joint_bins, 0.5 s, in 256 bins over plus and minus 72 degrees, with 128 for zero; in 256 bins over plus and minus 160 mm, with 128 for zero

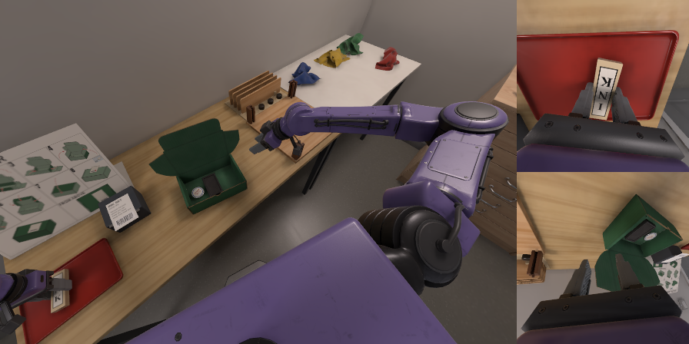R joints 108 75 56 119 -81 -40 10, 519 -229 168, 45 45 -77, -68 73 3, 46. L joints 87 92 65 101 -75 -74 35, 385 510 28, 0 0 -100, -6 100 0, 35. Torso joints 772. Base. Camera 113 -31 694, 48 -24 -85, -45 -89 0

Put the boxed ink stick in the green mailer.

128 128 128 128 128 128 128 126 134 137 144 138 141 99 137 82 129 128 128 128
